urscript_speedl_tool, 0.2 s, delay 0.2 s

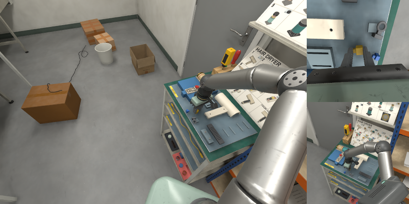R 260 693 490, 0 100 0, -89 0 -46, 25. Camera 1546, 0 78 62, 100 0 0

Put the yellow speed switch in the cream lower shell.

speedl(in_tool([-0.044, -0.023, -0.067, 0.00, 0.00, -0.35]), a=5)
rq_move(208)
